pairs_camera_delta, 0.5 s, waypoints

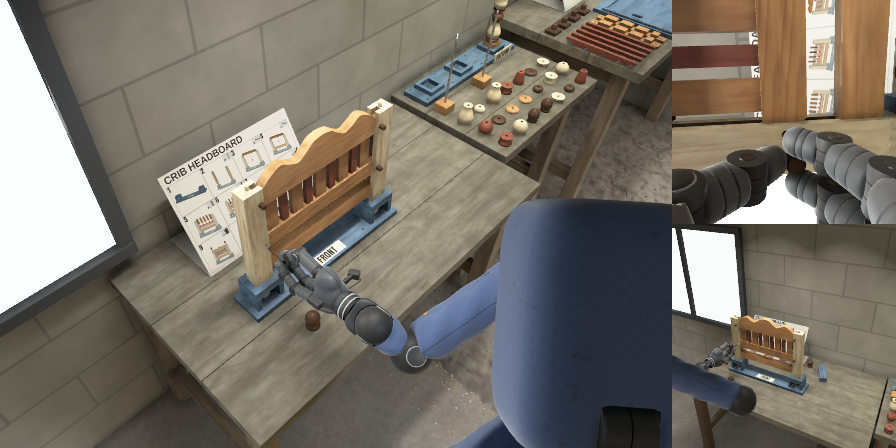R -111 82 1233, -71 -46 53, -2 76 64, 0, tips 0 -9 177, 15 8 178, -15 12 178. Base. Camera 1889, 1 -68 -74

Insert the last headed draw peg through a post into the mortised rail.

position x=-4 y=-3 z=+2 rotation rx=+3.4 ry=+2.9 rz=-2.7 thumb thumb_x=+0 thumb_y=+3 thumb_z=-1 index index_x=+0 index_y=-1 index_z=+0 middle middle_x=+0 middle_y=-2 middle_z=-1 | base forward=+0 left=+0 turn_left=+0.0
